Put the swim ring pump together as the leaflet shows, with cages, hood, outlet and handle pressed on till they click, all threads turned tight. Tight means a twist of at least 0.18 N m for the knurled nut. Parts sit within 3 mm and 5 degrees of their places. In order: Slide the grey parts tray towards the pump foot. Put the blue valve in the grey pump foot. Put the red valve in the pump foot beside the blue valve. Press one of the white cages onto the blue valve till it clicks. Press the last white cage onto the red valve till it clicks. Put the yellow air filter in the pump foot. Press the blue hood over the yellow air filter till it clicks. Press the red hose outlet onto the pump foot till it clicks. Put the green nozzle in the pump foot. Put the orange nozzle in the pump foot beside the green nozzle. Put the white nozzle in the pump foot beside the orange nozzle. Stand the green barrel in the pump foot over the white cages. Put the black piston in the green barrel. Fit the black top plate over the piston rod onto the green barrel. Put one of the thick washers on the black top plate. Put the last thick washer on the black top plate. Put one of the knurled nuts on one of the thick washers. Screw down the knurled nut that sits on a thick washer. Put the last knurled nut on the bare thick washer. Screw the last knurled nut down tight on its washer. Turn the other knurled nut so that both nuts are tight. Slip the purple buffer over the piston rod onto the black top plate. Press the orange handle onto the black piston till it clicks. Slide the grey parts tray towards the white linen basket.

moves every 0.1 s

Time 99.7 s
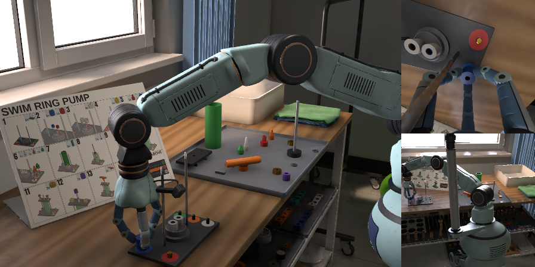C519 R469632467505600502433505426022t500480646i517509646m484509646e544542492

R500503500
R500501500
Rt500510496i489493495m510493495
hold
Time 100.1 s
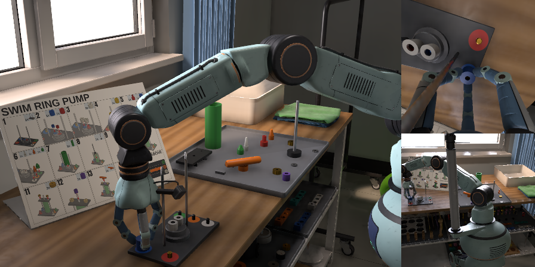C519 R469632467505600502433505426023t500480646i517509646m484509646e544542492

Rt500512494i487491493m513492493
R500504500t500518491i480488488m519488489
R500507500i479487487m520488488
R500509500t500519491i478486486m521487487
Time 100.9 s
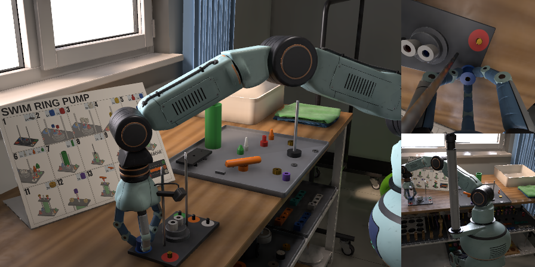C519 R469634467504600502433504426021t500481645i517508645m485509644e544543492

Rt500524487
R500508500
R500502500
R500500500
R499498501
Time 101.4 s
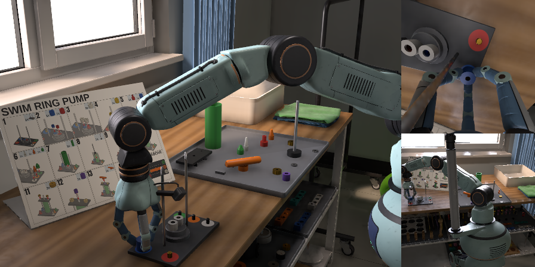C519 R469633467505600502433505426021t500481645i517509645m485509645e544542492

R499498501
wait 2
Rt500513494i483491491m516491491
Rt500499500i499500500m501500500
Rt500498500i502501500m498501500
Rt500497500i502501500m497501500
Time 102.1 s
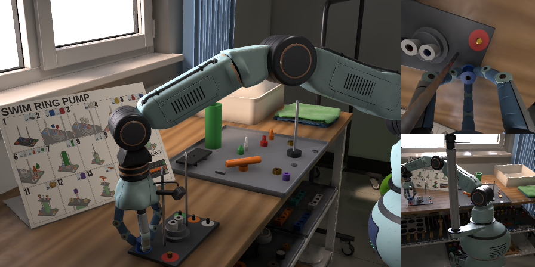C519 R469633467505600502433505426024t500479646i519509646m484510645e544542492

R500499500
Rm499501500
Ri500500499
hold
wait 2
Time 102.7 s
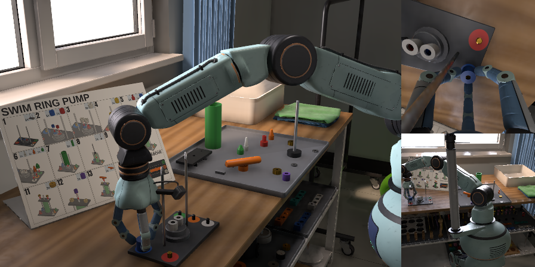C519 R469633467505600502433505426029t500477646i521510646m482511645e544542492

R500491500
R499479500
R496467502500501500500
R492461507500502500500t500499500i501501500m498501500
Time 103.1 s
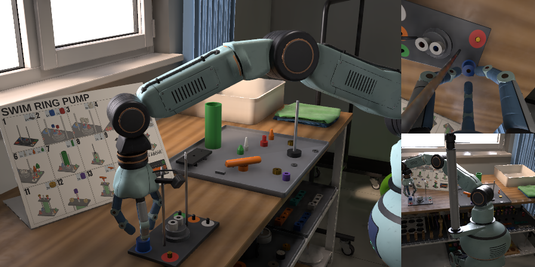C519 R468624467505600502432505427029t500477646i521510645m482511645e545539492

R492464521500502501500t500498501i501502501m497501501
R494471535500502501500m496502501
R502481546500503500500
R510490551501503500500t500499500
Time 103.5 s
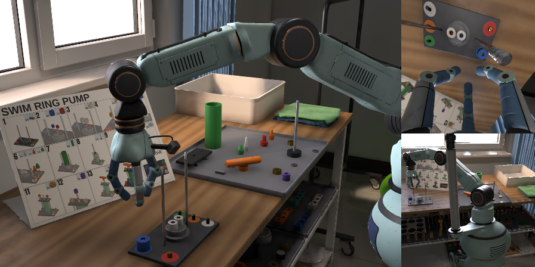C519 R466612481504600502429504429034t500475647i522512646m479512646e547533500

R515495552501503501500
R517496553501503501500
R517497553501503500500
R517498552501502500500
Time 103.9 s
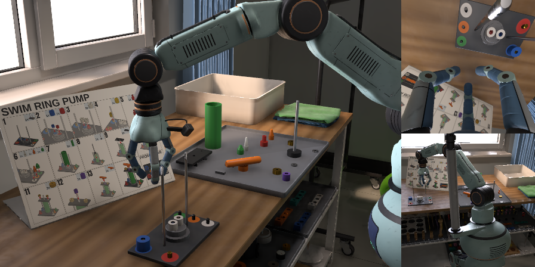C519 R473610504503600502426504432035t500474646i522512646m478513646e554521511

R519499551500502500500
R520499551500503500500
R520498552501503500500
R522498551501503500500
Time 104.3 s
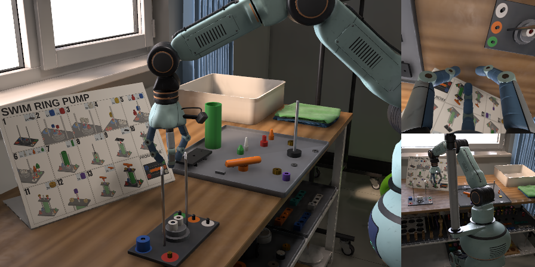C519 R481609527502600502424503435035t500474646i522512646m478513646e561514521

R524499549501503500500
R524498548501503501500
R525498548501503501500
R527498548
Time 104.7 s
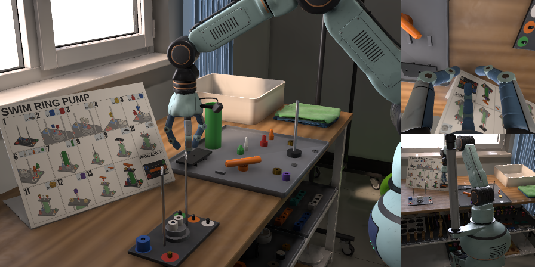C519 R492609548501600503421502439035t500474646i522512646m478513646e568509528

R530497547501502500500
R531497545501503500500
R532497544501503500500
R533496544501503500500
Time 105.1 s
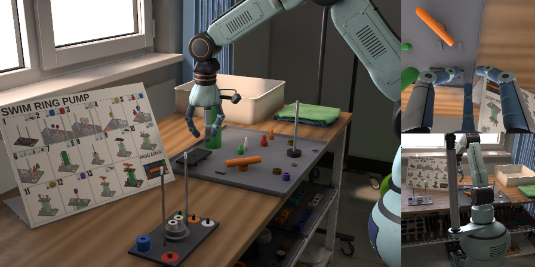C519 R505608569500600504419502442035t500474646i522512646m478513646e575504534

R535497542500503500500
R536497541500503501500
R537497541501503500500
R537497540501503500500
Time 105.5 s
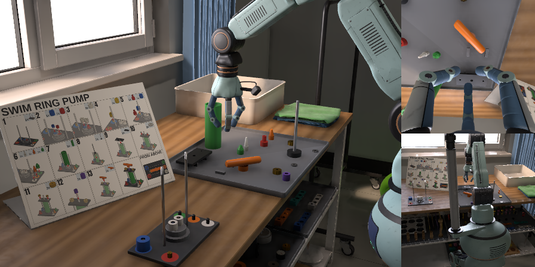C519 R521606587499600503416501445035t500474646i522512646m478513646e582501539

R537498540501503500500
R536500540501503500500
R536502541501502500500
R535505542501502500500
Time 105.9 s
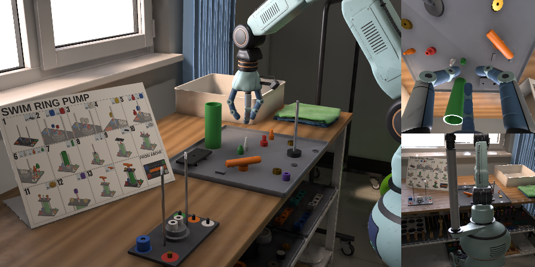C519 R537606605499600504414501449035t500474646i522512646m478513646e587501545

R533510543501503500500
R531515541500503500500
R526522536500503501500
R521527531
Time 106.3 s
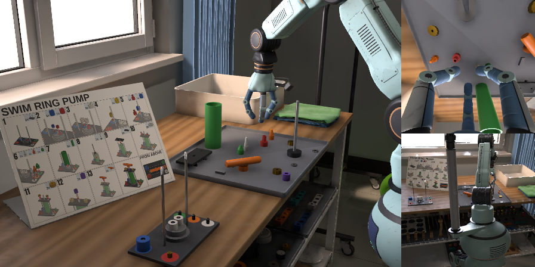C519 R551612623498600504412500452035t500474646i522512646m478513646e588505555

R514528521501502500500
R508526512501502500500
R504521505
R501515502
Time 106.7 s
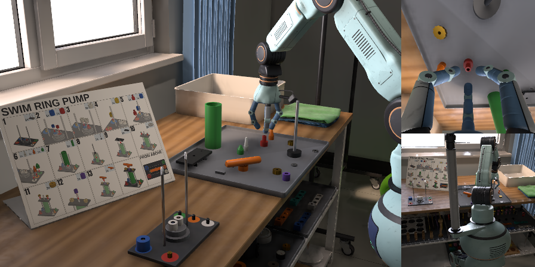C519 R555624629497600504411500454035t500474646i522512646m478513646e587511562

R500508500
hold
hold
hold
hold
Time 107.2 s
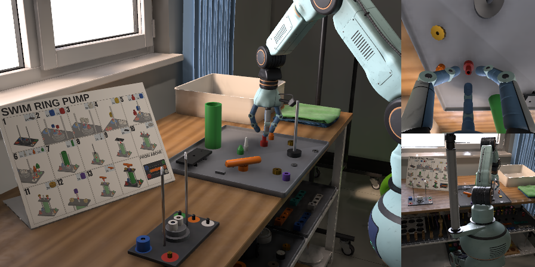C519 R555626629497600505411500454035t500474646i522512646m478513646e587511563

R499506500t500505500i496498500m503498500
R499512500
R500513500i496498500m503498500
R500511500t500502499i497498499m503498499
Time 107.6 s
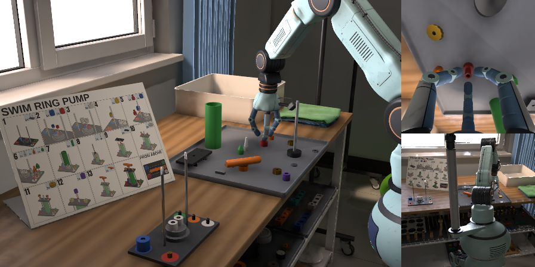C519 R555630629498600505411500454027t500479646i518511646m481511646e586513565

R500506500t500509497i489493495m511493495
Rt500503499i497498499m503498499
Rt500507497i491495496m508495496
Rt500496502i505503503m496503503
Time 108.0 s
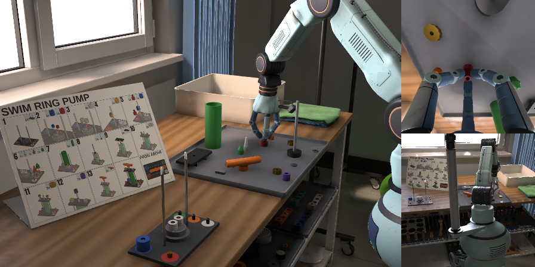C519 R555631629497600505411500454014t500484644i512507644m487507644e585514565

Rt500500502i500500503m499501503
Rt500497502i502502502m497502502
Rt500505498i492496497m507496497
Rt500504500i496498500m503498500
